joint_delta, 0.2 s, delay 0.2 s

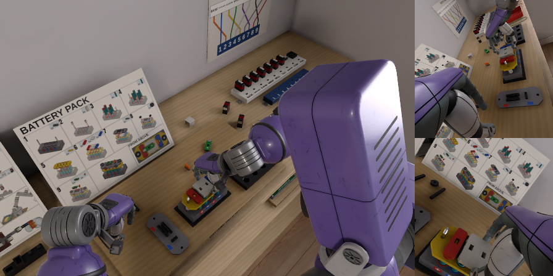R joints 110 39 -85 125 48 -89 86, 480 -56 110, 0 3 -100, 100 1 0, 30, tips 15 16 124, 15 78 125, 6 45 62, -10 43 56. L joints 80 53 -27 108 90 -90 -20, 486 207 184, 0 0 -100, -47 89 0, 14, tips 15 -26 124, 15 -67 126, 7 -43 74, -10 -40 66. Torso joints 412. Base. Camera 108 333 889, 47 -49 -73, -70 -71 3

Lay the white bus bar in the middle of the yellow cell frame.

R493500496499490504502485t501509499i501491499m500500500r500500500 L500500500500500500500501t501500500i500500500m500500500r500500500
